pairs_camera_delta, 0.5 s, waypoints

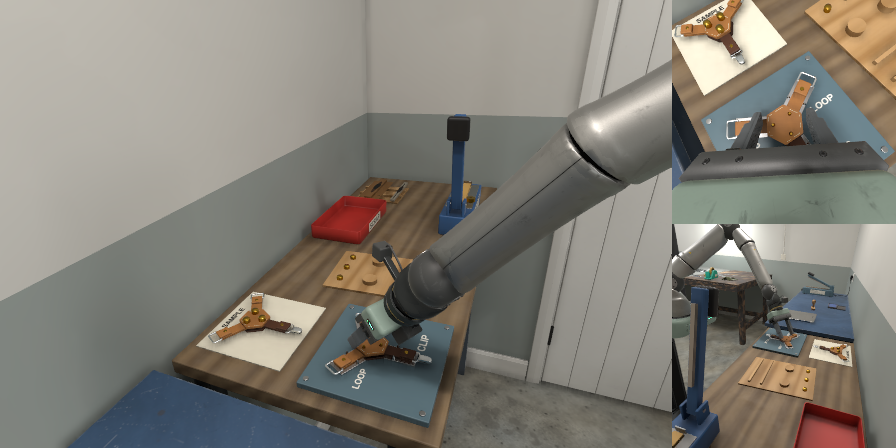R 60 188 713, -33 53 78, 80 -28 53, 61. Base. Camera 516, -5 -91 -41

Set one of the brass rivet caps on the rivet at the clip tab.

position x=-40 y=-85 z=+162 rotation rx=+0.7 ry=-17.2 rz=-6.3 grip=-30 | base forward=+0 left=+0 turn_left=+0.0
